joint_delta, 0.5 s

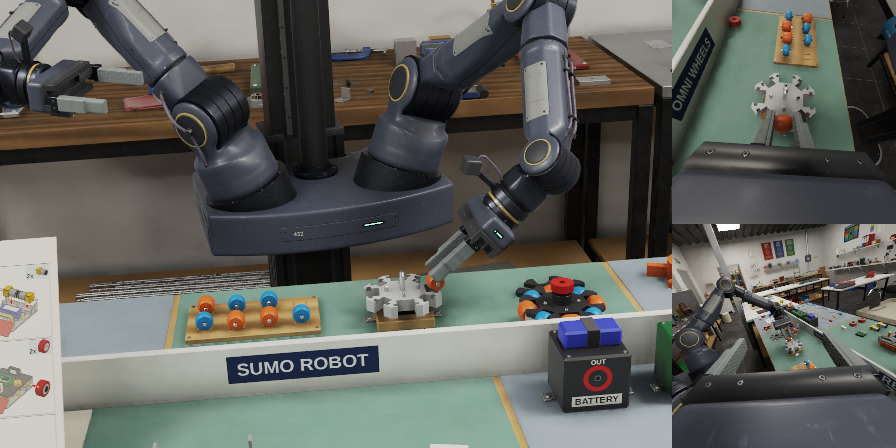R joints -42 -27 -85 104 41 90 74, 306 -362 340, 50 86 -7, 86 -51 -10, 110. L joints 9 51 11 80 22 60 67, 532 62 77, -13 -74 -66, -99 17 0, 25. Torso joints 524. Base. Camera 1892 -384 717, -91 20 -37, 23 97 -5

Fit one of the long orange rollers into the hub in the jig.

L502510499499500493493495 B500500500
